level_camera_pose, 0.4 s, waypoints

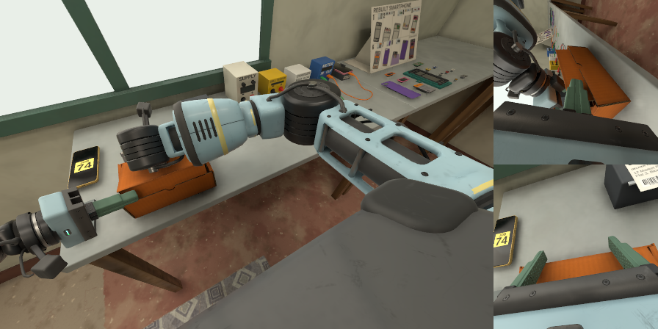R -259 370 371, -36 66 66, 88 1 47, 110. L -252 347 199, 69 32 65, -32 94 -13, 0. Base. Camera 448, 0 77 64, 100 0 0
R435592343464566566588501547110 L437587300569532565468594487000 B500500500

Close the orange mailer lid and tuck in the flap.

R435593342464565567588500547110 L431580304568552551465585460000
